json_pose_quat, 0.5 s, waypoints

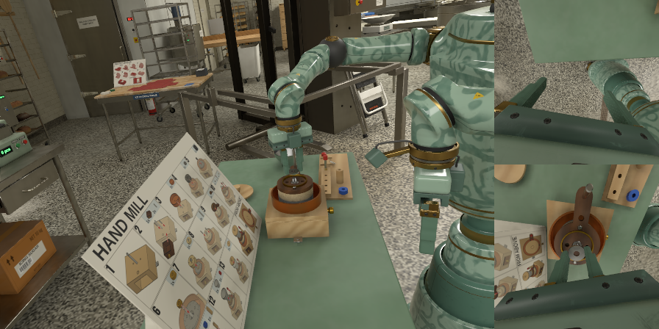R 528 -40 177, 0 -1 -100, -97 -24 0, 29. L 334 331 219, 0 0 -100, -39 -92 0, 108. Base. Camera 582 825 598, 8 -91 -41, -99 -2 -14
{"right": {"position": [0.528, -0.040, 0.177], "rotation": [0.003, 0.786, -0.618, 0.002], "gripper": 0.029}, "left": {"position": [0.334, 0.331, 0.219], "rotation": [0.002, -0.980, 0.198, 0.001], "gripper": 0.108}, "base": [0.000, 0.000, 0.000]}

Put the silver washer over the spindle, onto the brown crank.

{"right": {"position": [0.527, -0.040, 0.169], "rotation": [-0.001, 0.786, -0.618, 0.000], "gripper": 0.023}}
